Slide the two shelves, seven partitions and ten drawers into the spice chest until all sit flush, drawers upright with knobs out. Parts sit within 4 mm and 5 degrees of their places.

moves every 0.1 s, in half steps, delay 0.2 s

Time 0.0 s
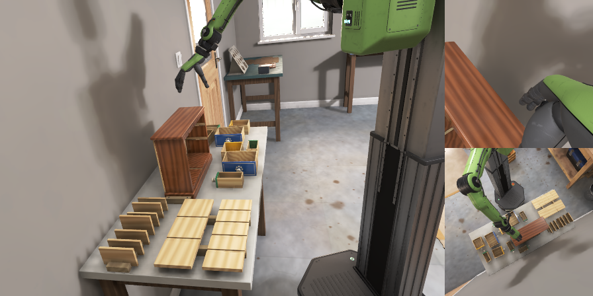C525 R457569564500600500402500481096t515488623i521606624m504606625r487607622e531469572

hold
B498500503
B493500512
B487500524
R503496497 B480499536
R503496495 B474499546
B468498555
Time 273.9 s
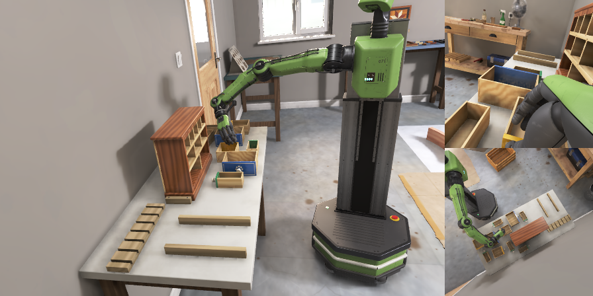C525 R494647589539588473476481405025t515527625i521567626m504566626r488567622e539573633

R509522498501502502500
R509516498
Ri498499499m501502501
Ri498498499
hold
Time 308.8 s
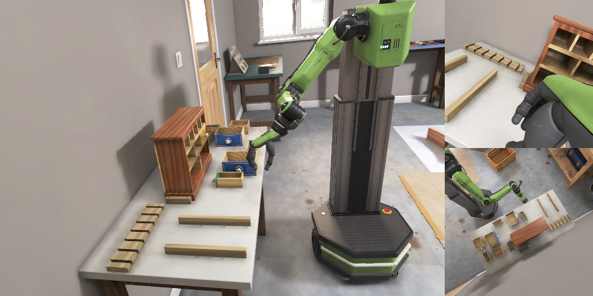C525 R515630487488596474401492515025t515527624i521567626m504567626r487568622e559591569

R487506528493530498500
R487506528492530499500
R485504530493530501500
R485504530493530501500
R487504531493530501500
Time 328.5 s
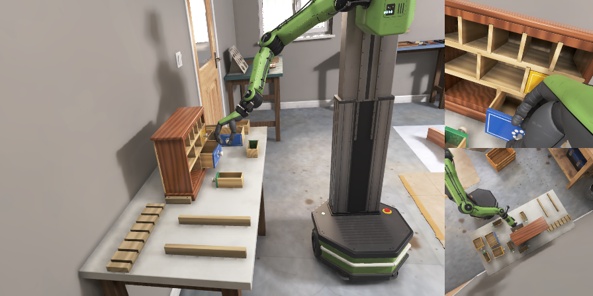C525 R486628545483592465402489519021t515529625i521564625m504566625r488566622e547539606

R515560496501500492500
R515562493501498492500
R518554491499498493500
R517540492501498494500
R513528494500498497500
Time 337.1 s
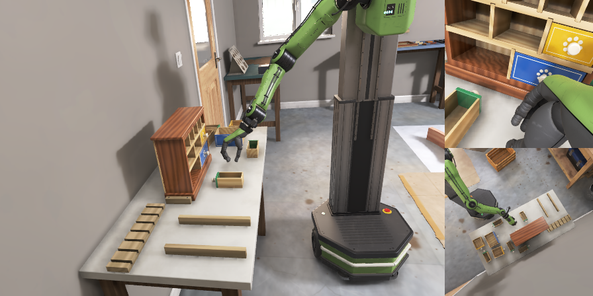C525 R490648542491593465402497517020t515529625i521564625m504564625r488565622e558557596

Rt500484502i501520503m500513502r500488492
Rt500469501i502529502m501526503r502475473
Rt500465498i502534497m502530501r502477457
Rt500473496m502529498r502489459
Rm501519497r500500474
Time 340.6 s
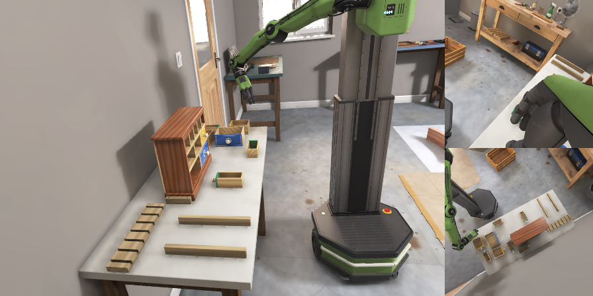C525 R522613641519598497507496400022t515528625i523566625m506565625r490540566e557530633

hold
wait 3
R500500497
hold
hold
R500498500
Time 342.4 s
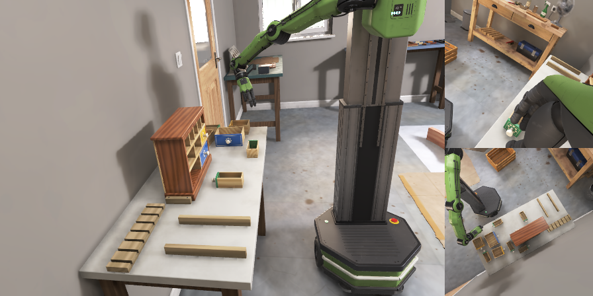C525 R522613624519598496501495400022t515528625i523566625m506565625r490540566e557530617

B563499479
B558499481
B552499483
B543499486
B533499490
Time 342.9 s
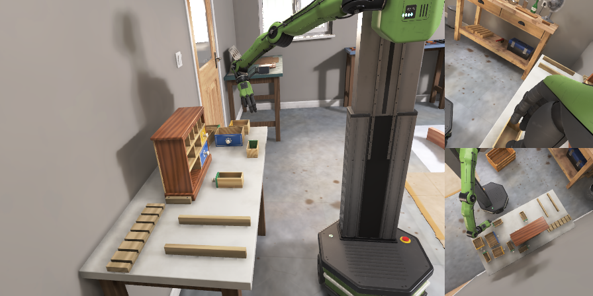C525 R521613601519598495494496400022t515528625i523566625m506565625r490540566e555530591

B520500495
B509500499
hold
hold
hold
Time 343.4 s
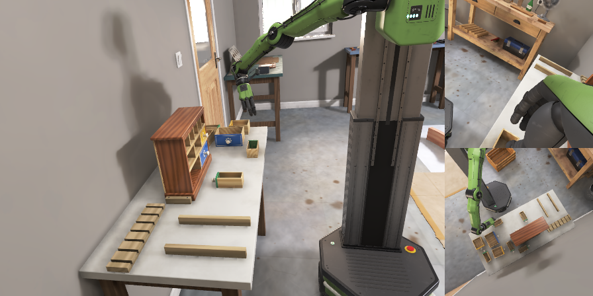C525 R520613592519598494491496400022t515528625i523566625m506565625r490540566e553530579

hold
hold
R500504500
R501516502e500516500
R501534502e500530500
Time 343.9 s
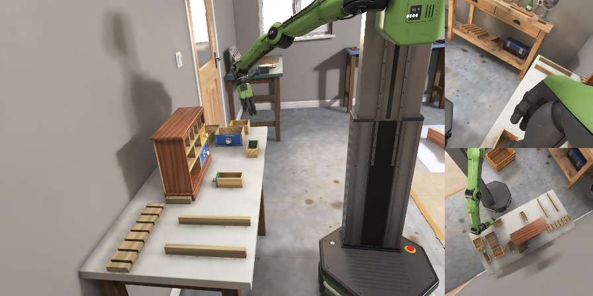C525 R520613593519598494491496400022t515528625i523566625m506565625r490540566e553530580

R500546500e501542502
R500554500e501548502
R498554501e501546502
R498546501e500544500
R498534501e499542498
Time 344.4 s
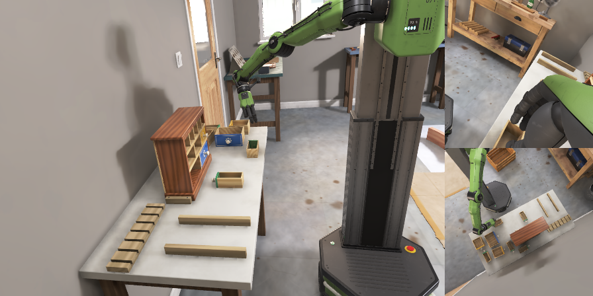C525 R520624593518598494491496400022t515528625i523566625m506565625r490540566e553538580

R498516501e499526498
hold
hold
hold
hold
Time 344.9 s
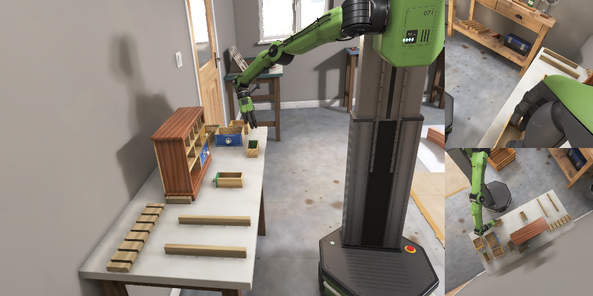C525 R520630593518598494491496400022t515528625i523566625m506565625r490540566e553547580

R500520503505502503500
R498536507509502508500
R498536507510502510500
R498528504509502508500
R500516503
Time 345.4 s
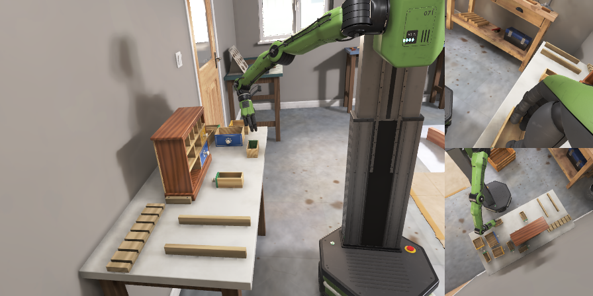C525 R519635594515599498490500400022t515528625i523566625m506565625r490540566e554547580

hold
hold
hold
R500514500503502503500
R500530500506504508500
R500540500508504509500
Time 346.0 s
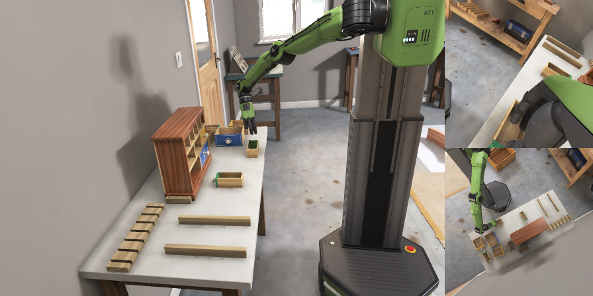C525 R519638594512599501489503401022t515528625i523566625m506565625r490540566e555547581

R500542500506506511500
R500540500506506511500
R502540499506504511500
R502532499506504508500
R502524499505504506500
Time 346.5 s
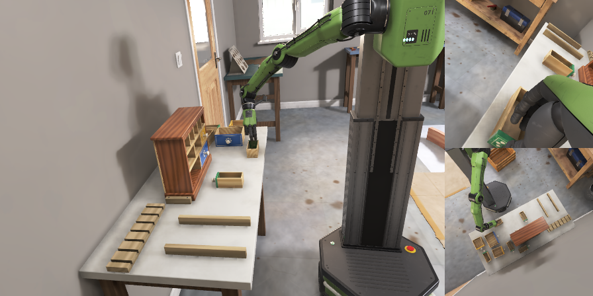C525 R519648594504600507484507402022t515528625i523566625m506565625r490540566e557551581

R500512500
hold
hold
Rt500507500i500495500m500495500
hold
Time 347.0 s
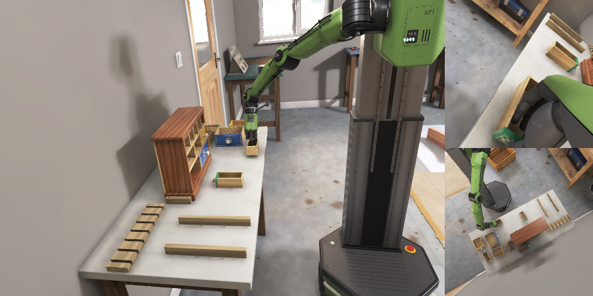C525 R519653595499599510481510402024t515526625i523566625m506565625r490540566e559553581

Rt500508499i500495500m500495500
Rt500509499i500495500m500495500
Rt501509499i500495500m500495500
Ri500495500m500495500
Rt501508499i500495500m500495500
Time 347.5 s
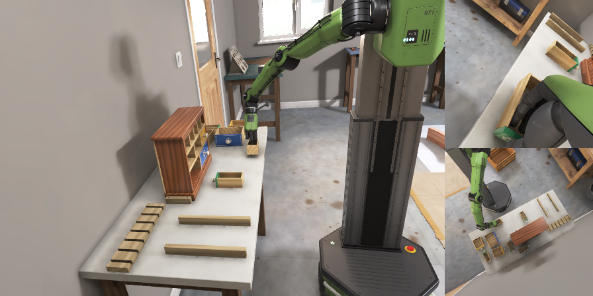C525 R519653595499599511481510402015t514530625i524560625m506559625r490540566e559553581

Rt501509499i500495500m500499500
Ri500495500
Rt501506498i500498499m500497498
Rt501511496i498492496m500491496r500500499
Rt502519493i497488495m499487494r500500497
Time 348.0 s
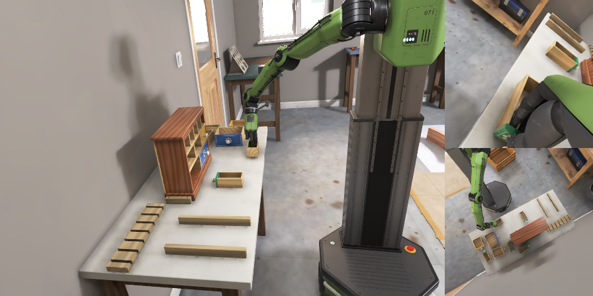C525 R519653594499599510481510402005t515536625i524555627m506556626r490540566e559553581

Rt503526489i496487494m499486493
Ri497488495r500500497
Rr500500497
hold
Rr500500497
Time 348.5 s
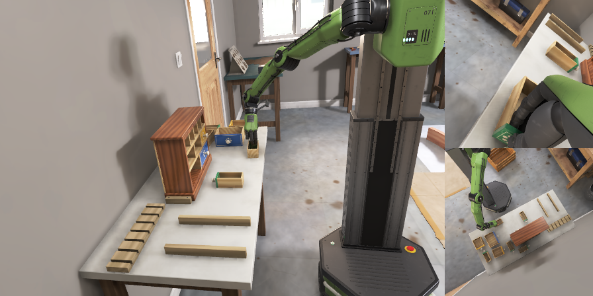C525 R519653594499599510481510402002t514536625i523553625m507554625r490540563e559553581

hold
Rr500501497
Rt504525490
hold
hold
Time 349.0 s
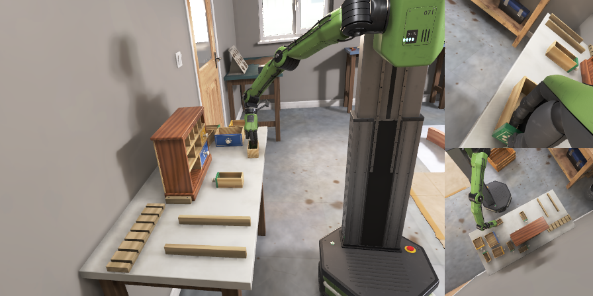C525 R519653594499600510481510402002t515536625i524553625m508554625r490541558e559553581

hold
hold
Rt503526490
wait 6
R500500500
hold
hold
R500498500
R500490500e500492500
R500474500e500474500
R502458499e500460500
R502448499e498454501
R502450499e500454500
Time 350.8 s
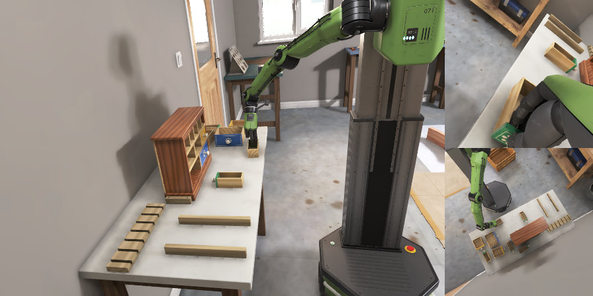C525 R519650595499600510481510402002t515536625i524553625m508554626r490541558e559551581

R502458499e503458500
R502474499e503474500
hold
hold
R500500500
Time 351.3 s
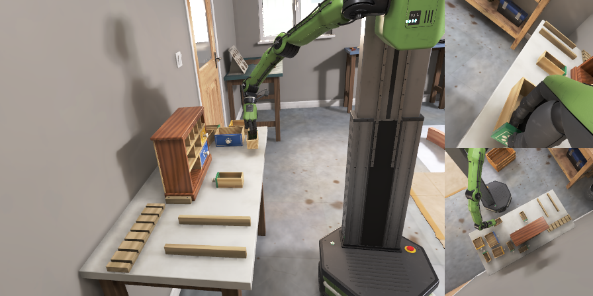C525 R519639594499599510481510402002t515536625i524553625m508554626r490541558e559539581

hold
hold
B500500498
B499500491
B498500480
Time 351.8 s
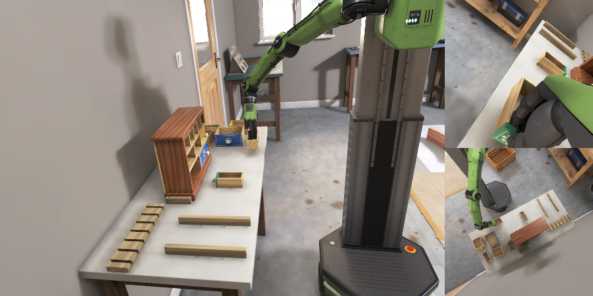C525 R519639594500599510481510402002t515536625i524553625m508554626r490541558e559540581

R503500503 B497500468
B496500457
R503498503498500501500 B495500448
R501498502 B495500439
R501500502 B494500433
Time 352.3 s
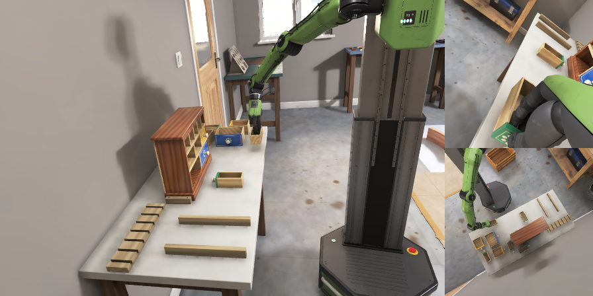C525 R527639610501599510471510405002t515536625i524553625m508554626r490541558e564540590

B494500427
B493501424
R503498500 B493501422
B493501422
B493501423
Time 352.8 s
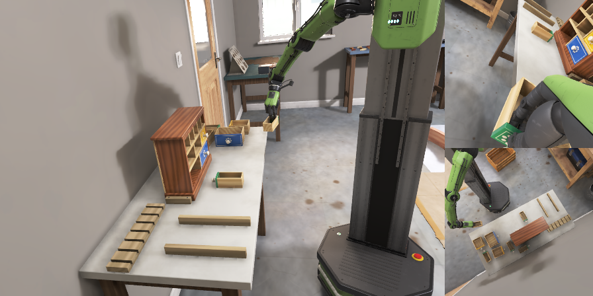C525 R555639643503600509447509416002t515536625i524553625m508554626r490541558e584540613

B493501426
B494501431
B494500436
B495500444
R497500500 B496500453
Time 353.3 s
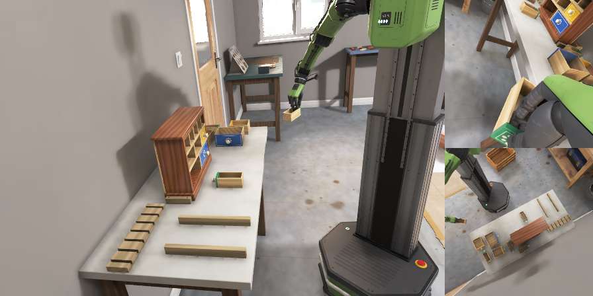C525 R592639668505600508426509434002t515536625i524553625m508554626r490541558e613540631

B497500463
R496498498 B497500473
B498500484
hold
R499500498
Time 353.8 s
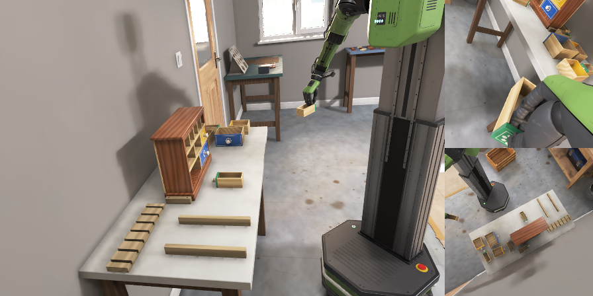C525 R614639677506600507417509445002t515536625i524553625m508554626r490541558e631540638

hold
hold
hold
hold
R481506505504500502500
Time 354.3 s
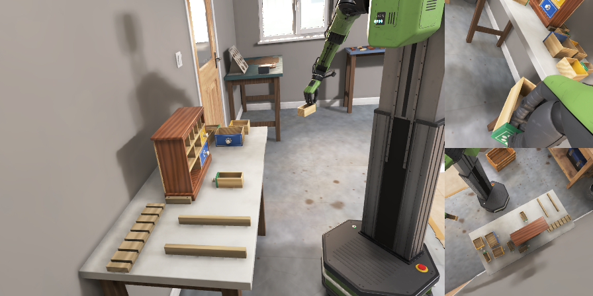C525 R614639677506600507417509446002t515536625i524553625m508554626r490541558e632540638

R459512513511500504500
R435516519517502505500
R421518523521502504500
R404520524523504507500
R394516524526506507500
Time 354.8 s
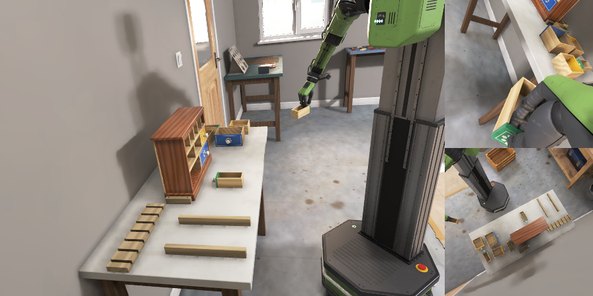C525 R604642681504599516416512447002t515536625i524553625m508554626r490541558e628541638

R386512525528506509500
R384506521529508510500
R384500519527510512500
R383494514527512512500
R384490509527514512500
